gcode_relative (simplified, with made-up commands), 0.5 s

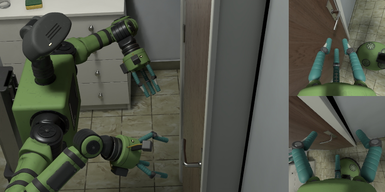R 408 -318 1213, 80 20 -56, 24 -97 -1, 102. L 393 37 1162, 42 -63 -65, -82 -58 3, 33. Camera 392 -1180 2216, -2 75 -66, 100 -1 -4

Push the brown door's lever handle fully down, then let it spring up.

T1 G91 G1 X0.0 Y-0.1 Z0.0
T2 G91 G1 X34.6 Y-76.4 Z-55.9 A2.9 B3.6 C18.5 S15.4
